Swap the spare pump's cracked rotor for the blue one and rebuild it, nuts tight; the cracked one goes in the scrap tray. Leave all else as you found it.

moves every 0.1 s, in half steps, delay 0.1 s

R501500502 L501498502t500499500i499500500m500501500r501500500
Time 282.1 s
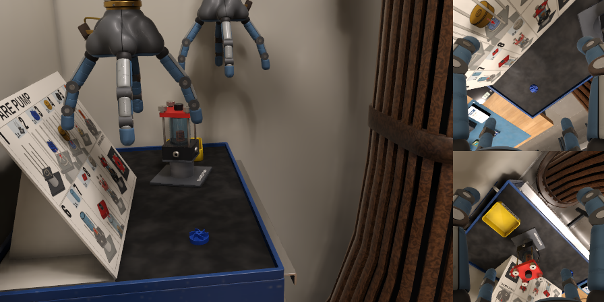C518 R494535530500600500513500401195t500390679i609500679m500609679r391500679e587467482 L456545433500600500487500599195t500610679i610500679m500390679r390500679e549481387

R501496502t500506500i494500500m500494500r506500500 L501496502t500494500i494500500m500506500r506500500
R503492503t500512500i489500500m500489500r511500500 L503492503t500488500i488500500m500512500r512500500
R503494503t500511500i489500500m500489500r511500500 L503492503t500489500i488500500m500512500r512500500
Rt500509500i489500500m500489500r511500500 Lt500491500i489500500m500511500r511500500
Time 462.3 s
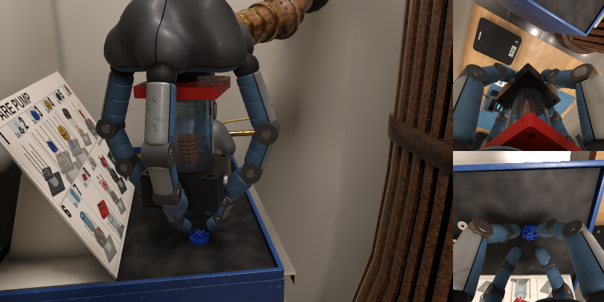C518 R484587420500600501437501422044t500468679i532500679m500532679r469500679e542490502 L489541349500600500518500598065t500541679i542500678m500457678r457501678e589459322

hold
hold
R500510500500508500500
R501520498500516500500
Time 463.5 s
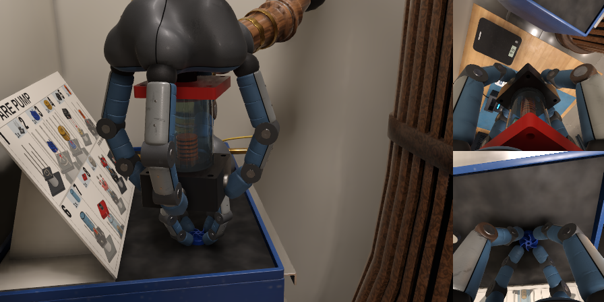C518 R484593419500600501431501428029t500476679i524500679m500525680r475500679e541489500 L489541349500600500518500598065t500541679i542500678m500457678r457501678e589459322

Rt500502499i497500498m500496498r503500498
Rt500503498i496500497m501495497r505500497
Ri496501497
Rr504499498
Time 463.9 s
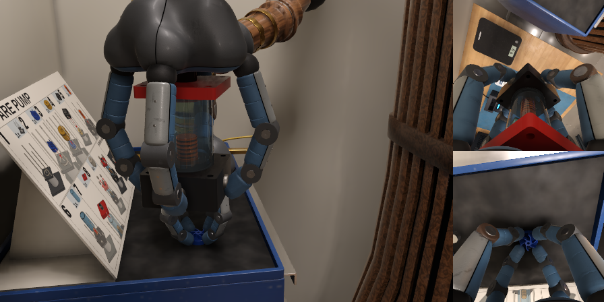C518 R484593419500600501431501428027t500477679i523499679m500523680r477500679e541489500 L488541349500600500518500598065t500541679i542500678m500457678r457501678e588459322

Ri497501498
hold
R503494503
R503472503
R500448506
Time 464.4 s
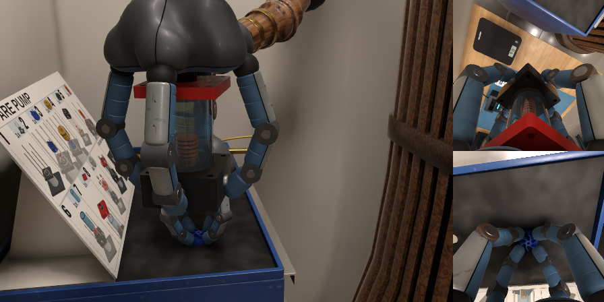C518 R484592419500600501431501428027t500477679i523499678m500523679r477500679e541489500 L488541349500600500518500598065t500541679i542500678m500457678r457501678e589459322

R497430520500498500500
R493420540500494500500
R491414566500492500500
R485412587500488500500
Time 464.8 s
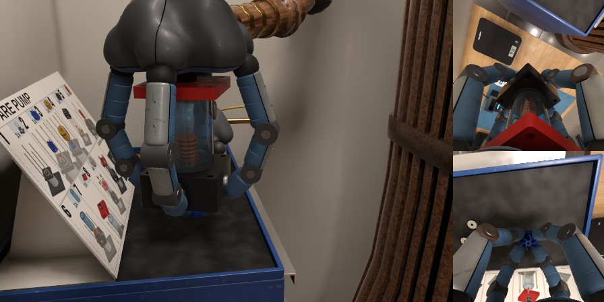C518 R483578423500600500432500426027t500477679i523499678m500523679r477500679e545491506 L488541349500600500518500598065t500541679i542500678m500457678r457501678e589459322

R482412597500486500500
R480410596502488501500i497502499
R482410597502488499500
R480414598502486499500
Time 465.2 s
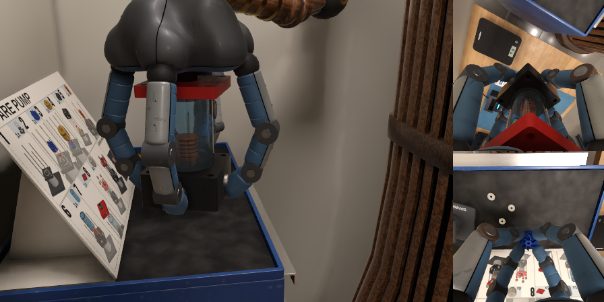C518 R479559442499600499439499420027t500477679i523499678m500523679r477500679e555494515 L489541349500600500518500598065t500541679i542500678m500457678r457501678e588459322

R478428606502486499500
R480444615502486499500
R477466624502486499500
R476484628502488499500
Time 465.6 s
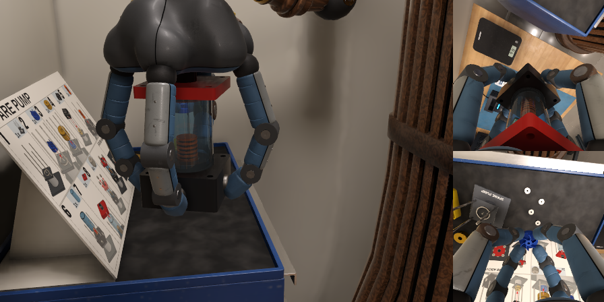C518 R474543465500600499448499414027t500477679i524500679m500523679r477500679e561495520 L488541349500600500518500598065t500541679i542500678m500457678r457501678e588459322

R478494622502488501500
R482502607502490501500r503498499
R487510571502494501500
R493518540502496501500
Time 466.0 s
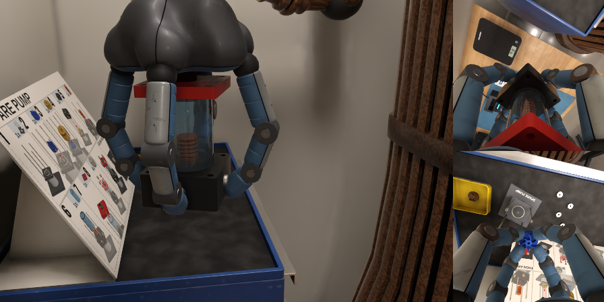C518 R469541490500600499456499410027t500477679i524500679m500523679r477500679e566495524 L488541349500600500518500598065t500541679i542500678m500457678r457501678e589459322

R499514518
R502506509
R503502505502500501500
Li465501483m499535483
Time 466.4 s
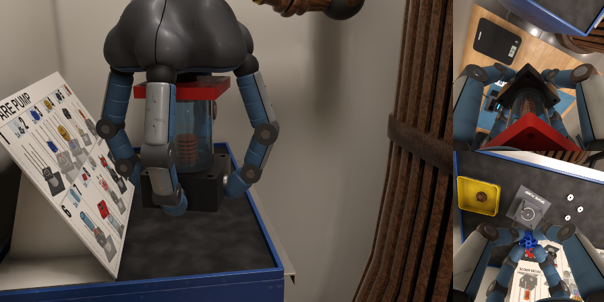C518 R468544495500600500458500409027t500477679i523500679m500523679r476499679e567495524 L488541349500600500518500598065t500541679i542500678m500457678r457501678e589459322

R501498502
hold
hold
hold
R503524503
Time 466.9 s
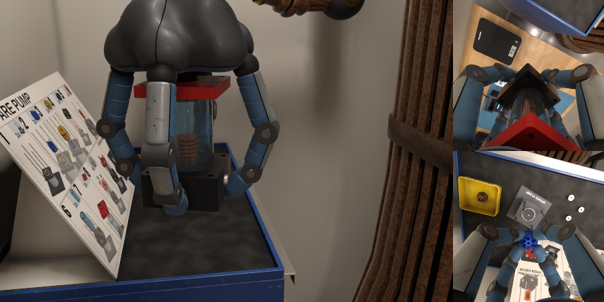C518 R468544495500600500458500409027t500477679i523500679m500523679r476499679e566495524 L488541349500600500518500598065t500541679i542500678m499457678r457501678e588459322

R505554503
R505580503
R503592503
R503588503
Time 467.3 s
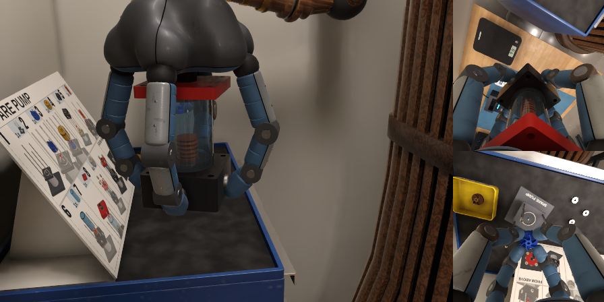C518 R469555495501600501458501409027t500477679i523500679m500523679r476499679e568495525 L489541349500600500518500598065t500541679i542500678m499457678r457501678e589459322

R503574503
R501554502
R501538502
R503520503i497501499r504500498
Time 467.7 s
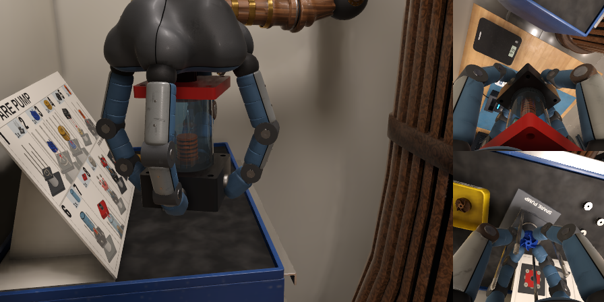C518 R469572495501600501458501409027t500477679i523500679m500523679r476499679e568495525 L488541349500600500518500598065t500541679i542500678m499457678r457501678e589459322

R503508503
hold
hold
hold
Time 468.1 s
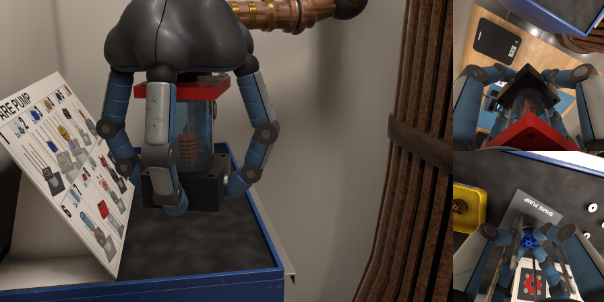C518 R469575495500600500458501409027t500477679i524500679m500523679r477500679e569495525 L489541349500600500518500598065t500541679i542500678m499457678r457501678e589459322

R499506502
R499512502
R499516502
R501516502 Lt499474488i465502483m501535483
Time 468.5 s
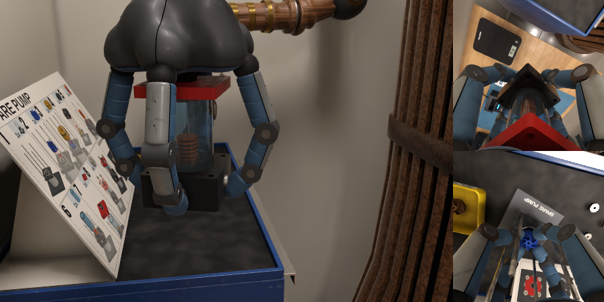C518 R469576495500600500458501409027t500477679i524500679m500523679r477500679e568495525 L488541349500600500518500598065t500541679i542500678m499457678r457501678e589459322

hold
R501502502
hold
hold
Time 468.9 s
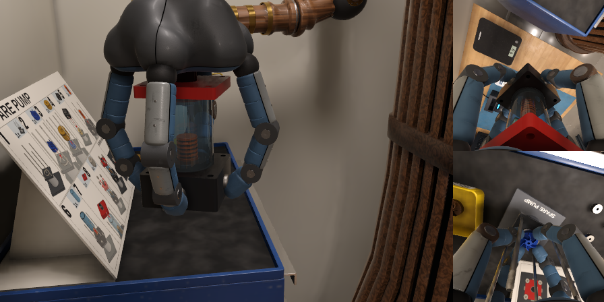C518 R469578495500600500458500409027t500477679i524500679m500523679r477500679e568495525 L489541349500600500518500598065t500541679i542500678m500457678r457501678e589459322

hold
hold
Ri496501498r503498498
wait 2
Rt500501499i498500499m501498499r501500499
Rt500501500i501500500m501500500r500501500
